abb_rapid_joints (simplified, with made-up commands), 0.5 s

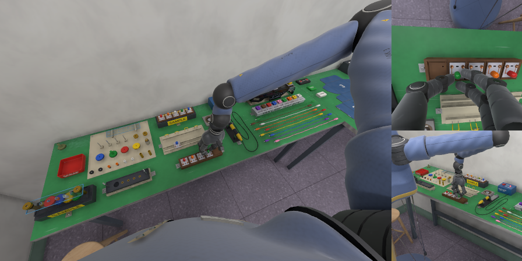R joints 100 35 -122 133 -58 -15 78, 523 -111 46, 6 11 -99, -24 97 9, 6, tips 0 -16 175, 15 17 178, -15 8 176. Torso joints 721. Base. Head -5 52. Camera 131 -12 730, 61 -5 -79, -8 -100 0
MoveAbsJ [99.8,34.7,-122.4,133.1,-58.5,-15.4,78.1], v10, fine, tool0;
g_MoveTo 5.8;
Set_thumb [0.0,-15.6,175.2];
Set_index [15.2,17.4,177.8];
Set_middle [-15.2,7.9,175.9];
Set_torso [721.4];
Set_base [0.0,0.0,0.0];
Set_head [-4.8,52.1];

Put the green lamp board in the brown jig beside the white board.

MoveAbsJ [102.4,33.3,-121.5,133.6,-59.4,-12.6,80.5], v60, fine, tool0;
g_MoveTo 14.5;
Set_thumb [0.0,-20.7,176.9];
Set_index [15.2,17.7,177.8];
Set_middle [-15.2,15.2,176.9];
Set_torso [723.7];
